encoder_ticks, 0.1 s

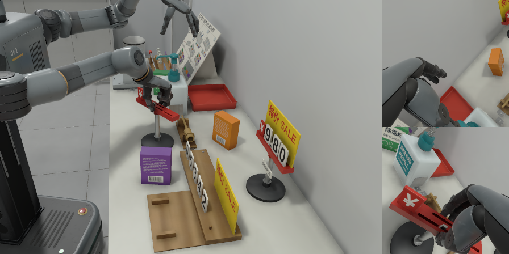R joints 79 60 -75 118 72 -51 32, 559 -6 957, 1 0 -100, 66 75 1, 25, tips 15 27 123, 25 68 125, 6 70 124, -13 41 58. L joints 66 63 -30 110 64 -101 53, 600 215 1151, 0 0 -100, -100 -7 0, 96, tips 17 13 122, 29 -106 123, 6 -107 125, -18 -107 121. Torso joints 584. Camera 764 -964 1483, -8 85 -53, 99 11 4
2951,2736,1198,3385,2873,1469,2416,25,15,27,123,25,68,125,6,70,124,-13,41,58,2800,2762,1712,3301,2782,899,2647,96,17,13,122,29,-106,123,6,-107,125,-18,-107,121,584

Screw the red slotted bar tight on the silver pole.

2941,2727,1186,3400,2782,1432,2565,11,23,68,104,24,45,116,6,48,115,-13,42,57,2802,2759,1709,3296,2780,900,2645,96,17,13,122,29,-106,123,6,-107,125,-18,-107,121,584
